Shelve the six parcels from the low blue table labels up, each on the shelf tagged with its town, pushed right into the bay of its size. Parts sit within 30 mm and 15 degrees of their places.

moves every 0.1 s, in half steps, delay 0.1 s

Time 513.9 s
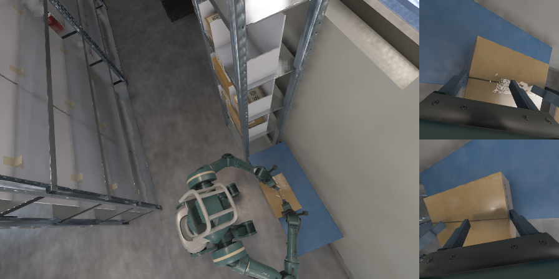C566 R563871269506593537537532413087e545823176 L546871309544589488538469413092e467860351

R499486489503500501500 L493486508497502499500
R505462482 L492462517497500499500
R506450484500502500500 L494450516
R503452492 L494452507
R507468506500508504500 L500466500490500502500
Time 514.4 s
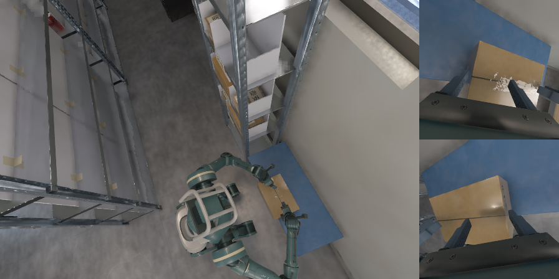C566 R561866265506593538537533413084e544821172 L543866311544589487537468413089e466859353

R515486517500518509500 L503482497480500505500
R524492537499536518500 L506486495465498510500
R532488551501550526500 L506480493449496515497
R538490558504558533500 L501478493439494520500e496510491
R539492557506562537500 L497476495435492526500e492500506
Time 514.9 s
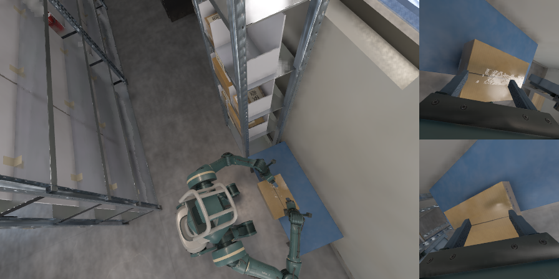C566 R567860272503593537510536407084e547820181 L544860310539586465542450424088e468859352

R539494555508562541500 L496478500435490530500e494500505
R534496550509560544497 L495480504435488535500
R530502541510556546497e504508538 L495486504437488540500
R528504536510552546500 L497490508441486543500e496504500
R526504528511550548500 L501494513444486546497e494500505
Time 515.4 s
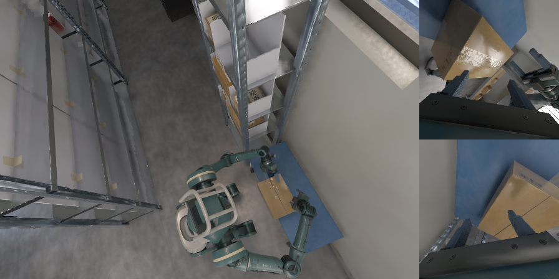C566 R576859286490589545446533423081e550822195 L543854311522560423566433467086e467861350

R523506522513546551500 L507498515445486548500
R521506517514544553500 L511500515447486551500
R519508513512542554500 L516504517450486554500
R519506509512540554500 L522506519453486555500
R520508504513538556500 L526508519455486556500
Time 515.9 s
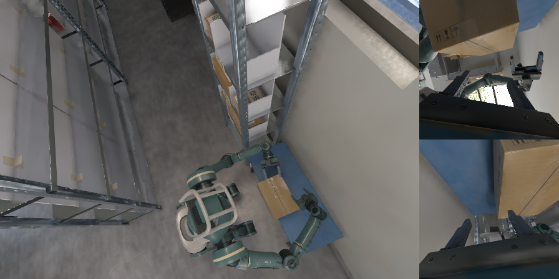C566 R583861292473573563409503458081e549827201 L545854315515523404593464506083e467862348

R518508501513536558500 L532512516457486560500
R517510499513534558500 L535516515460488561497
R514512496513532558500 L539520513461488562500
R509514491515532557500 L542522509463488563500
R509516487516530559500 L544528504468488565500
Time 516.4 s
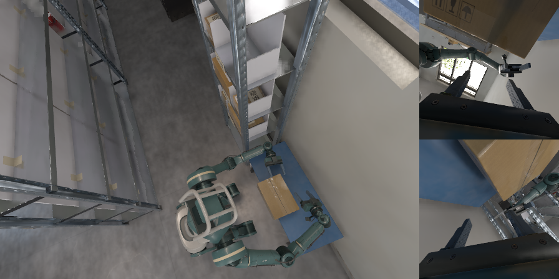C566 R587863292464547581411456486081e546835204 L553858319523493403595525520080e472861344

R508518483517526560500 L547532501472490568500
R502520481517522560500 L547536496475488569500
R498524477516522559500 L548540493476486568500
R495526476517520556500e476540480 L543544493479484565500
R495524476516516550500 L539542493483486559500
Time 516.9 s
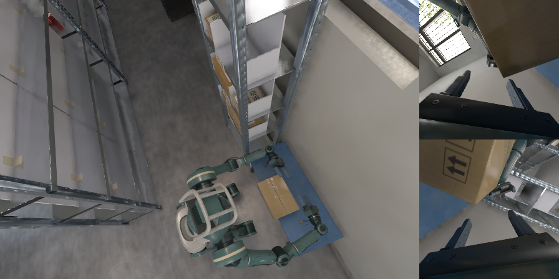C566 R588868287469514594446416494081e540846201 L566867319540488409558580515080e475861341

R497518479513512538500 L528532494488488545500
R498512486507506525500 L518520496494492529500
R497506493503502512500 L508510498498496514500
hold
R500500500 L500500500
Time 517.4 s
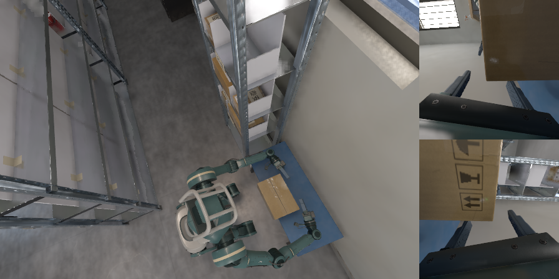C566 R587872283476496597473404489081e536853199 L572874317551496414524597509080e475862339

hold
R501504502 L500504500500500500500
R500518504496500506500 L501518497496500506500
R499534507493500514500 L504534494493500514500
R495556509491500524500 L505556491491500524500
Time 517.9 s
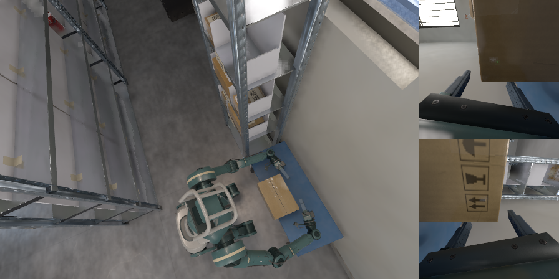C566 R587875283476497597476403491081e536853200 L572877317551496414521597508080e476862339

R490568511489502529500 L502568486489500529500
R480560514488502527500 L496560478490502527500
R474542514491500519500 L493540470493502519500
R475520523495500509500 L497522464496500511500
R478504528 L502506466
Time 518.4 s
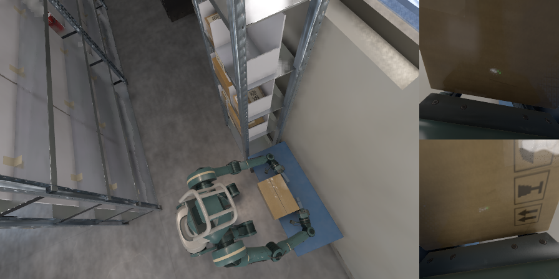C566 R583889287478500597497400499081e534855207 L572890311551500414500600500080e480860336

R485482525501500497500 L505482473501500497500
R485460529504498494500 L508460470501500493500
R488438526509500485500 L509438472506498484500
R485426525511502477500 L507426472509498476500
R483420521514504469500 L502422471512498468500e474518497
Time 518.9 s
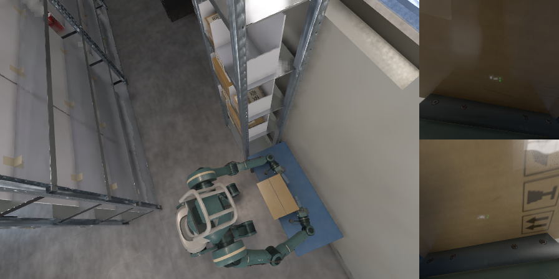C566 R581881288476499597489401496081e533857201 L571883309550499414508600503080e475864335

R478420519517504461500 L498420468515496460500
R474422516518502458500 L493422466516496458500
R472424515521502459500 L490424465515498456500
R467430515521504459500 L486432465515498456500
R463438515520506458500 L482438466514498454500
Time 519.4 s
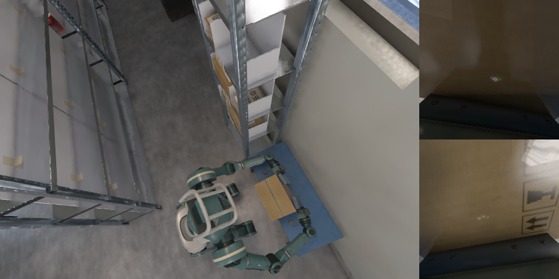C566 R577862286474494596454413482081e531857191 L568864307548494412543588518080e469867336

R458444513522504457500 L478444466514498454500
R455448512524504456500 L474448463515498451500
R452452511524504456500 L472454462515498451500
R449456508524504456500 L467456462513498452500
R446460507524504456500 L464460461513500452500
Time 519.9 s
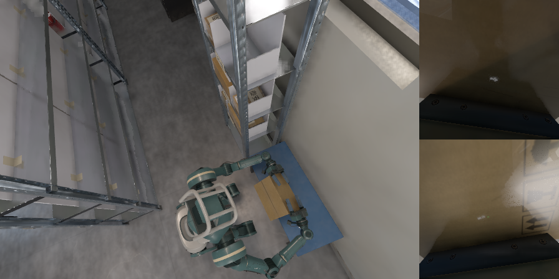C566 R568850283470490595423444470081e527859184 L559852304544490411575559530080e464870336

R443462506524504456500 L462464460512500450500
R442466507524502456500 L459468459512500450500
R439472506524502456500 L459472459512502450500
R439476506526502455500 L457476458512502450500
R438480504526500455500 L455480459512502450500
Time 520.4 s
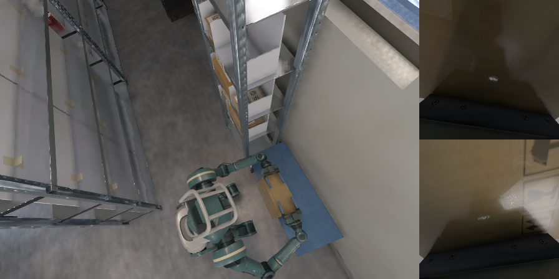C566 R556844280466488593407487465081e520862179 L548845300537488408592516535080e458873334

R436484505526500455500 L455486459512504450500
R436490505526500455500 L455490459511504448500
R436494505526500455500 L455496459510504449500
R436498505526498455500 L455500459510506449500
R439504506525498453500 L456504461511506448500
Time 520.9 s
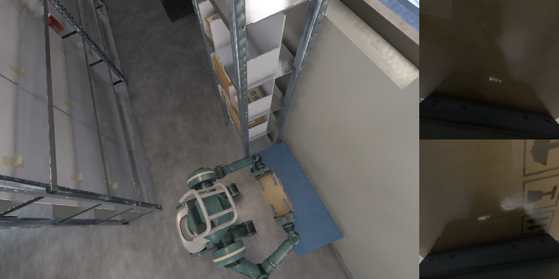C566 R543843276461489592412533467081e512866175 L535844296531488406589470533080e451877332

R439506506525498453500 L456506461511506448500
R438506504523498454500 L457506460512510450500
R437504503523500454500 L458504458510514451500
R436498499523504454500 L458500456510518449500
R435496497521506455500 L458496456510520449500
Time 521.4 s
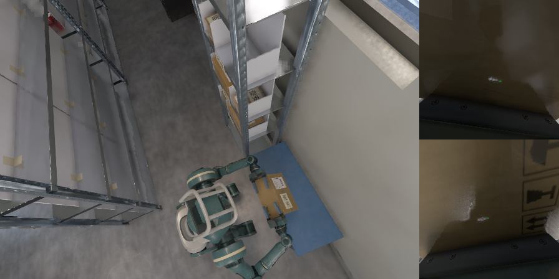C566 R530846272460493591434571477081e502870172 L524847293523492403569431522080e444879330

R437496498520508453500 L458496456508522450500e509504481
R441498501518506452500 L461498459508524450500e513504481
R444498504515506451500 L464500461508524450500e515502484
R447500505513506452500 L467502462508526450500e516500486
R452504507512506450500 L470504463505526449500e515498495
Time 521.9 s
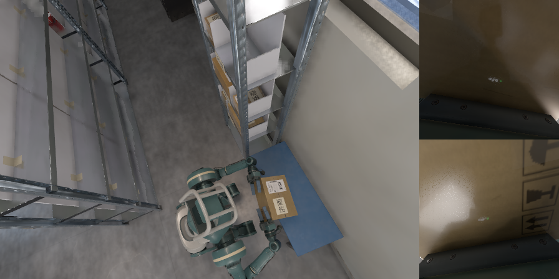C566 R518847267470498595469595492081e486871164 L514848288508497400535407506080e443879328

R458504509509504452500 L474506463504524452500e513494514
R466504511507502462500 L480506467504522461500e513494514
R475502514504498472500 L486502469503520472500
R483498516503494483500 L491500471501516484500
L492498473
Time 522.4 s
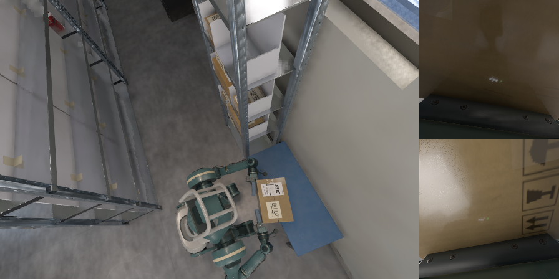C566 R512849265479501598500600499081e472869161 L510849286497500400504400500080e444878331

R489496518
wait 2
B499502500
B496506500
B493510500
B491515500
